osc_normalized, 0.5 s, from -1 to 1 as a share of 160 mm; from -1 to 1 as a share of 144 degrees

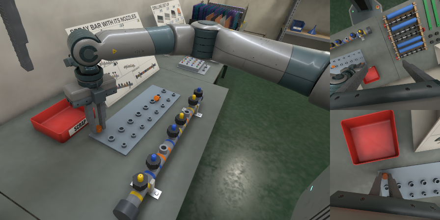R 656 8 34, 0 0 -100, -11 -99 0, 21. L 594 222 319, 0 0 -100, 0 100 0, 128. Base. Camera 243 244 470, 45 -65 -61, -77 -63 10

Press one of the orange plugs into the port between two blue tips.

[-0.180, -0.040, 0.398, 0.000, 0.000, 0.000, 0.99, 0.000, 0.000, 0.000, 0.000, 0.000, 0.000, -1.00, 0.000, 0.000, 0.000]
